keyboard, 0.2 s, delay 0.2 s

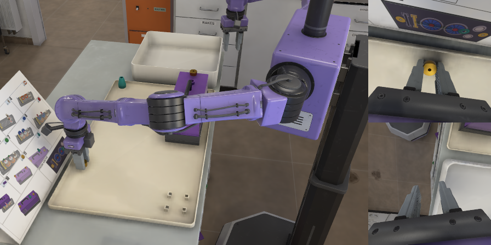R 204 706 1393, 0 100 0, -99 0 -17, 39. L -301 862 888, 0 100 0, 17 0 99, 27. Base. Camera 1742, 1 62 79, 100 -2 0

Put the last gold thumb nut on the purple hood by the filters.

L> d19 r33 w8 q4 x25
